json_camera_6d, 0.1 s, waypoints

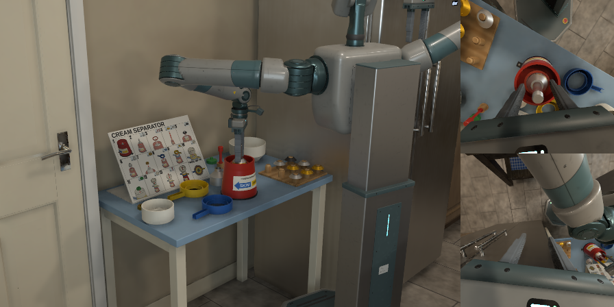R 743 -461 2227, 0 95 31, -86 16 -48, 60. L 37 11 2277, -1 95 30, -17 30 -94, 67. Base. Camera 883, 0 -95 -32
{"right": {"position": [0.743, -0.461, 2.227], "rotation": [0.506, 0.270, -0.819, -0.863, 0.156, -0.481], "gripper": 0.060}, "left": {"position": [0.037, 0.011, 2.277], "rotation": [0.986, 0.055, -0.156, -0.166, 0.299, -0.940], "gripper": 0.067}, "base": [0.000, 0.000, 0.000]}

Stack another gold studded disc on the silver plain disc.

{"right": {"position": [0.743, -0.461, 2.227], "rotation": [0.506, 0.273, -0.818, -0.863, 0.157, -0.481], "gripper": 0.060}, "left": {"position": [0.048, -0.040, 2.270], "rotation": [0.985, 0.058, -0.161, -0.171, 0.300, -0.938], "gripper": 0.067}, "base": [0.000, 0.000, 0.000]}
